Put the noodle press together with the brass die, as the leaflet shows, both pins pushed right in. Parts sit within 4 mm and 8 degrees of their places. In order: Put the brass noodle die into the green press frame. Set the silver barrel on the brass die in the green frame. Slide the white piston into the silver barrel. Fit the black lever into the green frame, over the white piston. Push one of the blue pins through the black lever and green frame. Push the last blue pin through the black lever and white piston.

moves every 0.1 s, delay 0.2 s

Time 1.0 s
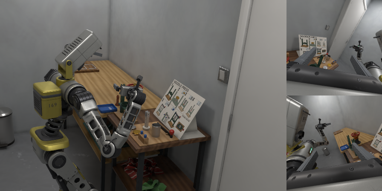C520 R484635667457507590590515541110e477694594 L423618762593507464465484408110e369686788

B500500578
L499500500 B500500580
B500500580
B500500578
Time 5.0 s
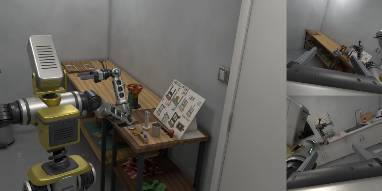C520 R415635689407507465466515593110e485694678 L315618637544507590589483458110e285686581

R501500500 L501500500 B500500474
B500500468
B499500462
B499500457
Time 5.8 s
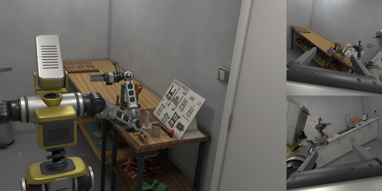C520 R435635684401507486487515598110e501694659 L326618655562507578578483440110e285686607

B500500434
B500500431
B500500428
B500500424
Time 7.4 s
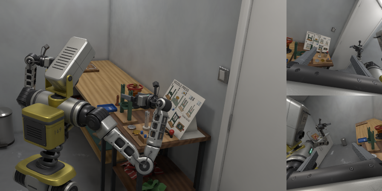C520 R494635621431507572572515568110e512694553 L407618692600507496497484401110e343686697

B500500418
B500500420
R500500500 B500500423
B500500426
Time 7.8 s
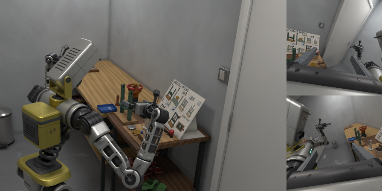C520 R497635595453507588588515546110e499694528 L433618687595507469470484406110e370686708

B500500430
B500500433
B500500437
B500500441
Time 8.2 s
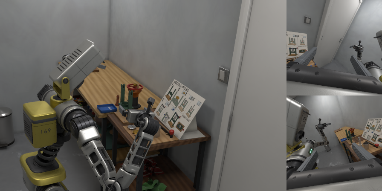C520 R496635578470507595595515529110e482694509 L449618680587507452453484413110e395686713

B500500445
L499500501 B500500450
B500500455
R500500501 B500500460
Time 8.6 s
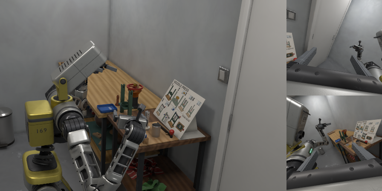C520 R492635562486507599598515513110e467694497 L463618671578507438440484422110e415686713

B500500466
B500500471
B500500477
B500500482
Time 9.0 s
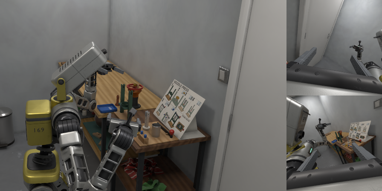C520 R488635553496507600599515503110e456694491 L471618665571507430432484429110e427686711

L499500501 B500500488
B500500494
hold
L500500500
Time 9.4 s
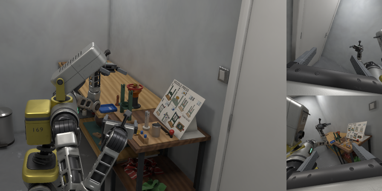C520 R486635550500507600599515499110e452694489 L473618662568507427429484431110e431686710

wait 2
R500501500 L500501500
R500505500e500505500 L500505500e500505500
R500513500e500513500 L500513500e500513500
R500520500e500520500 L500521500e500521500
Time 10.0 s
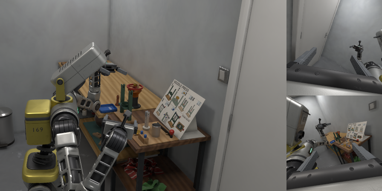C520 R486635550500507600599515499110e452695489 L473619662569507428429484431110e431687710

R500526500e499525502 L500526500e499526498
R500526500e498525502 L500526500e499526498
R500523500e499522501 L500523500e499523499
R500520500e500520500 L500520500e500520500
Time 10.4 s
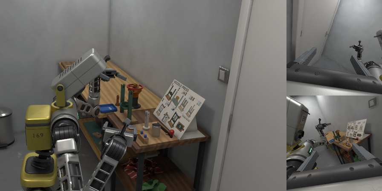C520 R486646550500507600599515499110e451705490 L473629662569507428429484431110e431697709

R500520500e500520500 L500520500e500520500
R500519500e501519499 L500518500e501518501
R500514500e503515497 L500513500e502513504
L500506500
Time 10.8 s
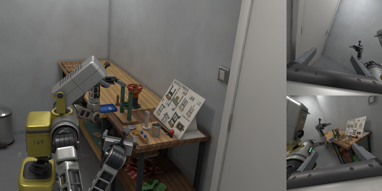C520 R486654550500507600599515499110e451714490 L473638662569507427429484431110e431706709

hold
hold
hold
R500501500
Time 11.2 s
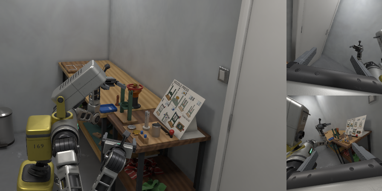C520 R486656550500507600599515499110e452715489 L473639662569507427429484431110e431707710

L502503501500499501462
L506513506502495504500
L511525512503491507500
L515533516504487509500
L517537518505486511500
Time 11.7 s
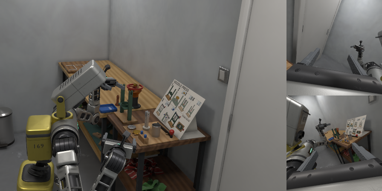C520 R486656550500507600599515499110e452715489 L475643664572511431433482428072e428709710

L517538518505485512500e482510500
L516538519504485511500e484509499
L516538519505485511500e483508500
L516539519505485512500e484505500
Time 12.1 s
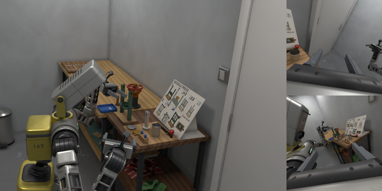C520 R486656550500507600599515499110e452715489 L483660672582529451456478413072e420714710

L516538519505485512500
L515538519505485511500
L515538519505485511500
L514538519505485511500
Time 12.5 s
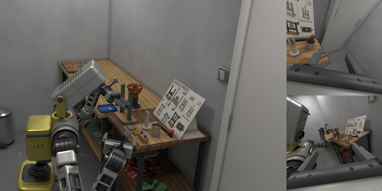C520 R486656550500507600599515499110e452715489 L490677680584546472479480404072e413715710

L514537519505485511500
L514537519505485511500
L514537519505485511500e504500500
L513537519504485511500e508501498
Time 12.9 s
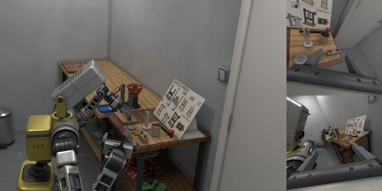C520 R486656550500507600599515499110e452715489 L496691687580559492501485401072e411715711

L512536518504485511500e510501498
L511533517504486510500e511501497
L508525513504490508500
L505516508503493505500
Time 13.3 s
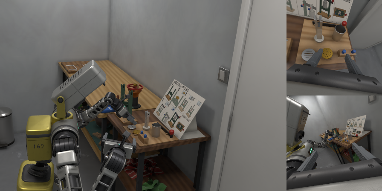C520 R486656550500507600599515499110e452715489 L501707695569571513524494403072e415715710

L503509504501496503500
L502504502e500495504
L501501501e497492507
Le497492506
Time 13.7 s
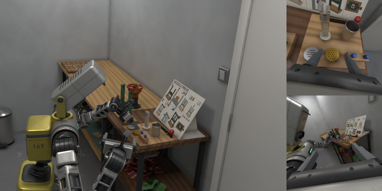C520 R486656550500507600599515499110e452715489 L504713698562575521533499406072e416715710

L500500500500500500500
hold
hold
L504512502500500501497
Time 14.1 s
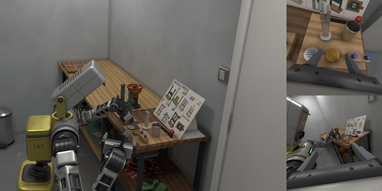C520 R486656550500507600599515499110e452715489 L504713698562575522533499406072e416713712

L508522503
L508523503
L505516502
L502510500
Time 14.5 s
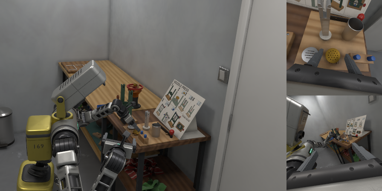C520 R486656550500507600599515499110e452715489 L506720699562576522533500406069e415715711

L500503500
hold
L500500500500500500460
L500500500500500500460
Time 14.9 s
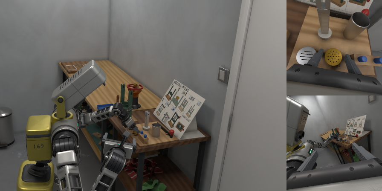C520 R486656550500507600599515499110e452715489 L507722700562576522533500406069e414716710

L500500500500500500460
L500500500500500500490
L500500500500500500490
L500500500500500500490
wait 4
L497485504501500499500
L492471509502499497500
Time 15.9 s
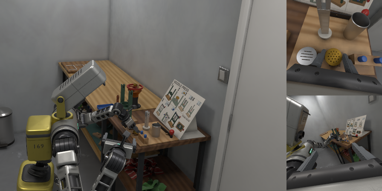C520 R486656550500507600599515499110e452715489 L507722700562576522533500406054e414716710

L481469521503498492500
L472476532505498489500e450488512
L468479538506498487500e441491505
L469479538506498487500e444500495
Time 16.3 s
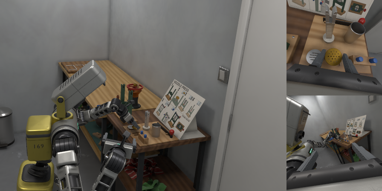C520 R486656550500507600599515499110e452715489 L501712706567570525535500406054e403711715

L470480538506498486500
L470480540506497486500
L470479543507496487500
L471479544507496487500
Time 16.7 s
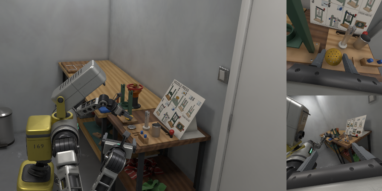C520 R486656550500507600599515499110e452715489 L487703725580550532537500407054e382714710

L472480545506497487500
L477481545506497487500
L492486545505497489500
L508493542503498493500
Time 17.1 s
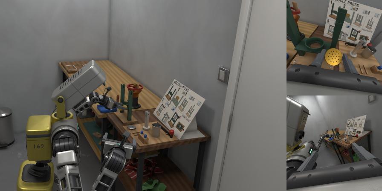C520 R486656550500507600599515499110e452715489 L477695742586534539541500409054e375720701

L515499531502499497500
L514502519
L510501509
L505501504
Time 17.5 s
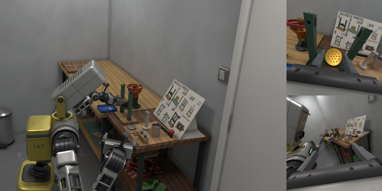C520 R486656550500507600599515499110e452715489 L480693757587524542543500410054e379719705

L502500501
hold
hold
hold
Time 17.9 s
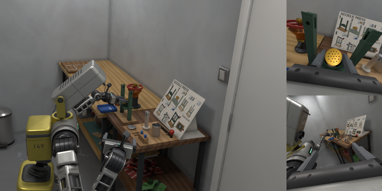C520 R486656550500507600599515499110e452715489 L482693759587524542543500410054e380718706

hold
L500503500501500497500
L500506500502501495500
L500509500501500496500e495506492
L499508499501500498500e496503495
L500505499
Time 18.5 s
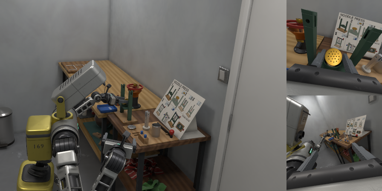C520 R486656550500507600599515499110e452715489 L482695759589519542543500410054e379720704

L500502500500500500500
L500500500
hold
L500500500500500500512
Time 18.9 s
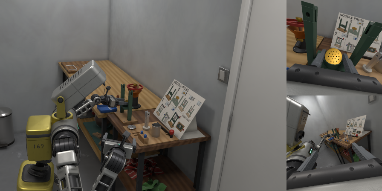C520 R486656550500507600599515499110e452715489 L482697758589519542543500410054e379721703

hold
hold
hold
hold
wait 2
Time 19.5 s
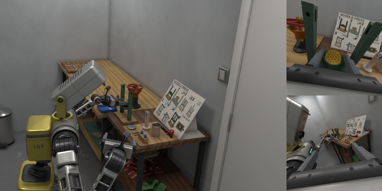C520 R486656550500507600599515499110e452715489 L482697758589519542543500410066e379721703

hold
L486493493
L475487483499500501512
L484489469498499503500
